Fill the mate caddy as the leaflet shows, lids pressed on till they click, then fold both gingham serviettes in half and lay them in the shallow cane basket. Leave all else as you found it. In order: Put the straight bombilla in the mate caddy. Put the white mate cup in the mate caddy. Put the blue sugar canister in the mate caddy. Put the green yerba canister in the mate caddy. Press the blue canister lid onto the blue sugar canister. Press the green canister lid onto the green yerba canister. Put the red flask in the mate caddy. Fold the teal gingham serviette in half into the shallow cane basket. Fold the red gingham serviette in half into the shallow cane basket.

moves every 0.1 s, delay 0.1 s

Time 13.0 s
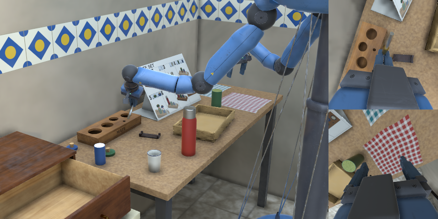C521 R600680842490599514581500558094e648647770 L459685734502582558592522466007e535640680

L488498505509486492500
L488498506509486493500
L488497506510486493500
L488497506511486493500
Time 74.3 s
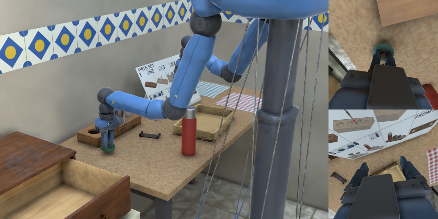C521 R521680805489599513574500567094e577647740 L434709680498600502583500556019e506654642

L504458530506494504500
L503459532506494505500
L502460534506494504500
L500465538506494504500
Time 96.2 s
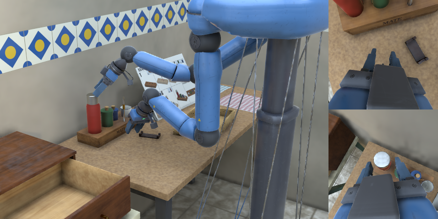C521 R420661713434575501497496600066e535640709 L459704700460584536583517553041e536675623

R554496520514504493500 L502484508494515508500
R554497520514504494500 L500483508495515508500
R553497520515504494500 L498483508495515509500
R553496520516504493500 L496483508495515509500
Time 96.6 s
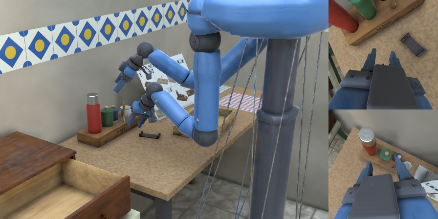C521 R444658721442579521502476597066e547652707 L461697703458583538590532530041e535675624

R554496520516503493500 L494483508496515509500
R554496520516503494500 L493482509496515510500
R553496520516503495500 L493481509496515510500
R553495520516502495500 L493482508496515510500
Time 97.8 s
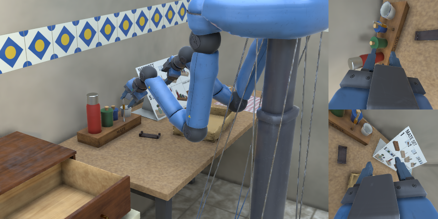C521 R496653740458564564501429571066e578670704 L451673715455571554560569459041e524674636

L493482510496515510500
L493483511496515510500
L493482513496514510500
L492481515495514510500
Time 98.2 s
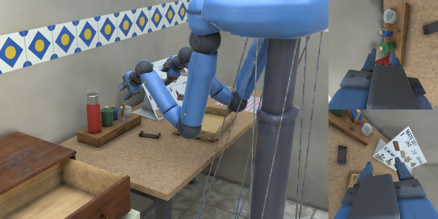C521 R496653740458564564501429571066e578670704 L448665720457568560537573443041e518673642

L492481517495514511500
R500500501 L491481522496514511500
L491481529495513511500
L491483531496509510500
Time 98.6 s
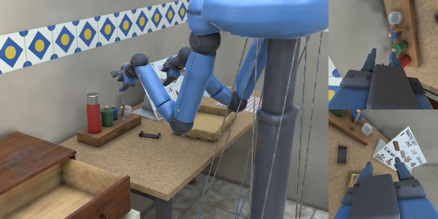C521 R495653740458564564501429571066e578670704 L445657728459566563515573434041e512671648

L493489527498505507500
L496494518499502503500
L499497508
L500499501
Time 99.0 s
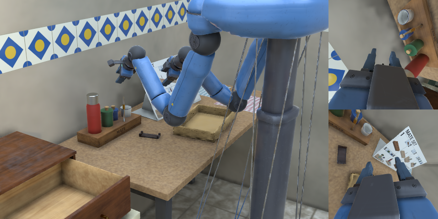C521 R495653740459564564501430571066e578670704 L442652740459564564500571429041e506667657

hold
hold
hold
hold
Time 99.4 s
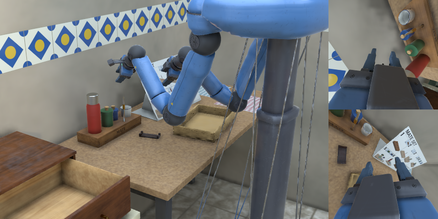C521 R495653740459564564501429571066e578670704 L442652740458564564500571430041e506667657

R500500500
L500499500500500501500
R500500500
hold
R500500500
hold
B502495497
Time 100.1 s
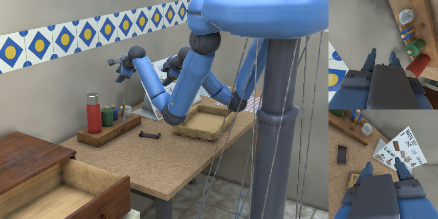C521 R495654740459564564501429571066e578670704 L442652740458564564500571430041e506667657

B505485491
B508473483
B510462477
L504500506 B513453472
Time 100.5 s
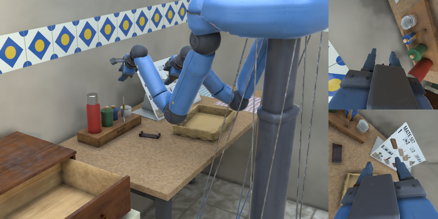C521 R502653750461564566503429570066e586670714 L448652751461564566497572430041e512667670

B515447468
B516443464
B516440463
B516440463
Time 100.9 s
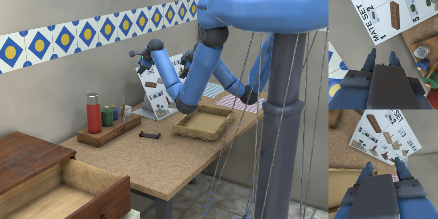C521 R523654777467564569510430570066e600670731 L469652784466564569491571430041e523667693

B515442464
B514446466
B513452469
B512460474
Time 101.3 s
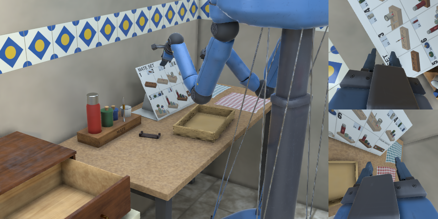C521 R551654806475564572518430569066e623670751 L499652819474564572483571431041e542667722

B509470481
B506480488
B503491494
B503495496
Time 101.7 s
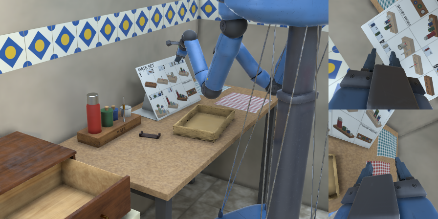C521 R569654822479564574522430568066e637670762 L518652838479564574479571433041e554667739

B507490492
B514480486
L504501505499500500500 B520470479
B525462473
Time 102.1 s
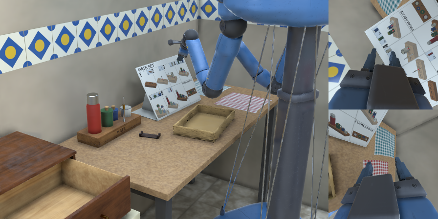C521 R574653828482564575524429566066e643670770 L523652845482563575477572434041e560667750

B529456469
B531452466
B532450464
B532449463
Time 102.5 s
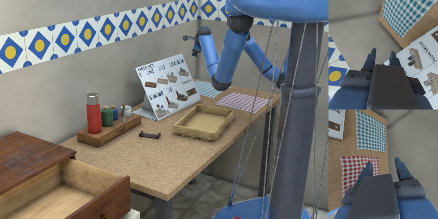C521 R600654855490564576531430564066e662670790 L551652878489564576470571436041e577667779

L500499499 B532450464
B531453465
B528457468
B525463472
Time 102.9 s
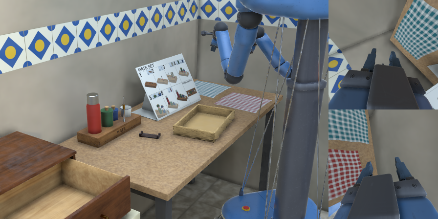C521 R626654877497564576537430561066e678670804 L579652905497564577464571439041e592667800

B520470478
B515478484
B509487490
hold
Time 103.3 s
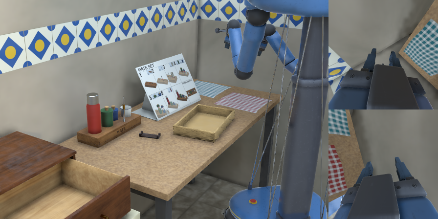C521 R648654893503564576542430558066e695670816 L603652923502564576459571442041e608667818

hold
hold
hold
hold
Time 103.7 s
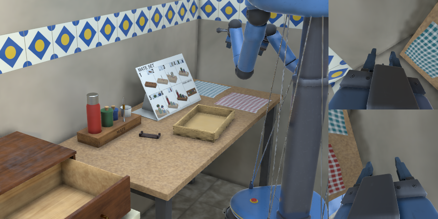C521 R647653892503564577541429557066e694670815 L603652923503564577460571442041e608667818

hold
hold
hold
hold
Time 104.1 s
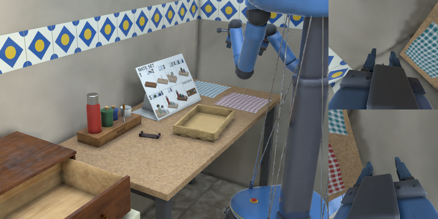C521 R648654893503564576542430557066e694670815 L604652924503564577459571442041e608667818

hold
R492507500498500501474 L492507500498500502500
R484516500494500503500 L484516500495500504500
R474525500491500505500 L473526500492500505500
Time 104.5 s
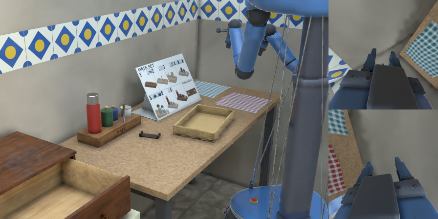C521 R646655892503565576542430558066e694670816 L602653923502565576458570441041e608667818

R464532500489501507500 L464533500489500507500
R459536499488501508500 L459537500488500508500
R458537499487500509500 L458538500488500508500
R459537499487499509500 L459538499488499509500
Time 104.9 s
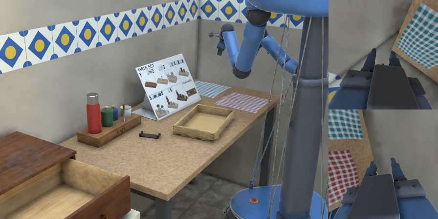C521 R629671892496578563550447569040e688667820 L585670924494577563451553431041e603665820

R460536500488499509500 L460537499488499509500
R459536499488499509500 L459537499488500509500
R458536499488499510500 L459537499488500509500
R458536499488500510500 L459536499488500509500
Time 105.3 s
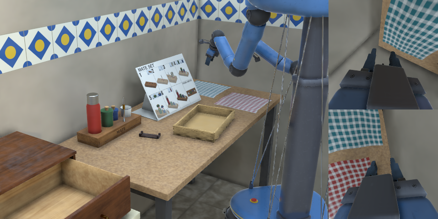C521 R613685892486586549554465576040e683665823 L569685923484585550446535423041e600664823

R458536499488500510500 L459536499488500509500
R459534500489499510500 L459535499488499509500
R462532500490499510500 L462533499489499508500
R470525500492499508500 L470526499492500506500
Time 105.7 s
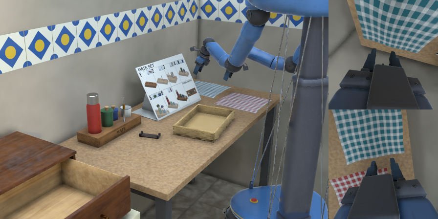C521 R595702892474591533557487581040e676659829 L550701923472590533443512419041e594659830

R479516500494499506500 L480517499494500505500
R489507500 L491507499
hold
hold
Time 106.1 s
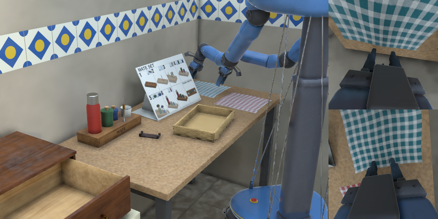C521 R585710892466591524557500582040e671654833 L540710923466591524443500418041e591654835

L500499500
hold
R500501500 L500501501
R499507502 L500507503
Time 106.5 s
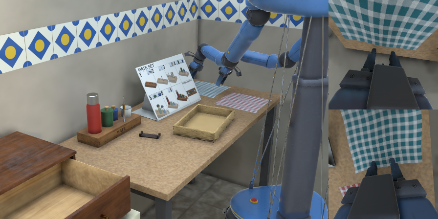C521 R585710892465591524557500582040e671654832 L540710923466591524443500418041e591654835

R499515504 L500514504
R500521505 L500520505
R500523505500501500500 L500523507500501500500
R499517504 L500518505
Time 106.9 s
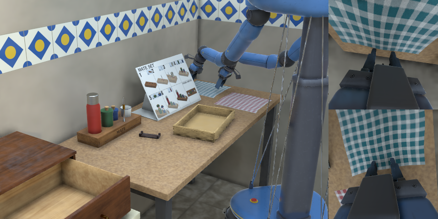C521 R585716894465591524557500582040e670653834 L540716925466591524443500418041e590652837

R500510501 L501511501
R501504499
R501503499 L500502499500500500497
L500502500500500500490
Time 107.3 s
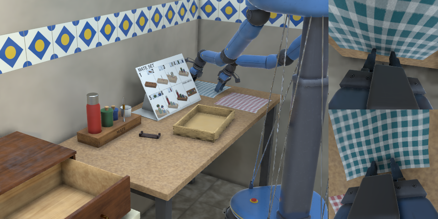C521 R584720895465590525558500581040e669651835 L540721926466591525442500418041e589650839

L500502500500500500490
L500502500500500500508
hold
hold
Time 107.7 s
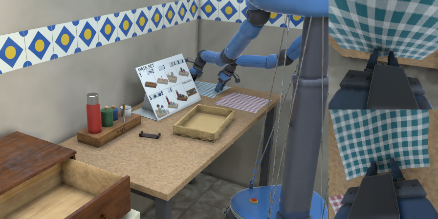C521 R584721895465590525558500581040e669651835 L540721926465590525442500419031e589650839

R501503499500500500492 L500502500500500499492
L500502499499500499492
R500503499499500499500
L500502499500500500500
